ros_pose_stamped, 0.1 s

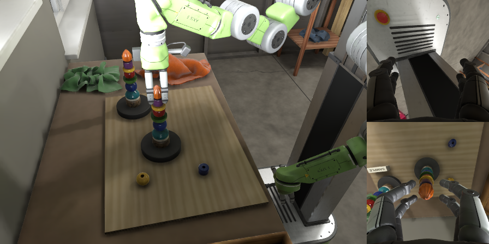R 587 63 1039, 0 0 -100, 4 100 0, 48, tips 18 -32 147, 18 32 147, -18 32 146, -18 -32 146. L 88 67 508, -33 -46 -82, 4 -88 48, 126, tips 18 74 147, 18 -74 147, -18 -74 147, -18 74 147. Base. Camera 624 698 1489, -13 -74 -66, -99 17 0
right_pose: {position: {x: 0.5875, y: 0.0626, z: 1.0392}, orientation: {x: 0.022, y: 1.000, z: 0.002, w: 0.000}}
right_gripper: {position: 0.0477}
right_thumb: {thumb_x: 0.0185, thumb_y: -0.0317, thumb_z: 0.1466}
right_index: {index_x: 0.0184, index_y: 0.0320, index_z: 0.1466}
right_middle: {middle_x: -0.0184, middle_y: 0.0323, middle_z: 0.1463}
right_ring: {ring_x: -0.0184, ring_y: -0.0319, ring_z: 0.1464}
left_pose: {position: {x: 0.0882, y: 0.0671, z: 0.5075}, orientation: {x: 0.955, y: -0.024, z: -0.166, w: 0.245}}
left_gripper: {position: 0.1261}
left_thumb: {thumb_x: 0.0184, thumb_y: 0.0740, thumb_z: 0.1466}
left_index: {index_x: 0.0184, index_y: -0.0741, index_z: 0.1465}
left_middle: {middle_x: -0.0184, middle_y: -0.0741, middle_z: 0.1465}
left_ring: {ring_x: -0.0184, ring_y: 0.0741, ring_z: 0.1465}
base: {forward: 0.0000, left: 0.0000, turn_left: 0.000}

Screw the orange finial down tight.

right_pose: {position: {x: 0.5876, y: 0.0628, z: 1.0394}, orientation: {x: -0.216, y: 0.976, z: 0.001, w: 0.003}}
right_gripper: {position: 0.0482}
right_thumb: {thumb_x: 0.0184, thumb_y: -0.0319, thumb_z: 0.1469}
right_index: {index_x: 0.0184, index_y: 0.0319, index_z: 0.1469}
right_middle: {middle_x: -0.0184, middle_y: 0.0327, middle_z: 0.1458}
right_ring: {ring_x: -0.0184, ring_y: -0.0320, ring_z: 0.1463}
left_pose: {position: {x: 0.0883, y: 0.0669, z: 0.5075}, orientation: {x: 0.955, y: -0.024, z: -0.166, w: 0.245}}
base: {forward: 0.0000, left: 0.0001, turn_left: 0.000}
